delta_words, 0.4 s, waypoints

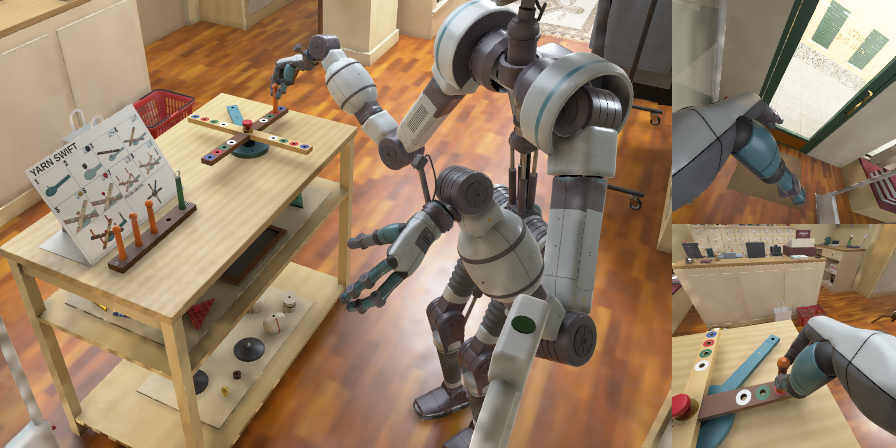R -198 1053 2149, -41 87 -29, -55 2 84, 1, tips 22 43 153, 24 73 154, 9 55 78. L 42 800 911, -82 57 12, 8 -10 99, 119, tips 21 14 152, 30 -130 154, 6 -130 154. Base. Camera 1182, 1 61 80, 100 -1 0

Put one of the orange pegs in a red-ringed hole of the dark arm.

R left 4 up 12 near 4 tipaway 3 tipright 2 close 1t503515495i502485495m500500500 L up 1 away 1 cw 1t500500500i500500500m500500500 B500500500
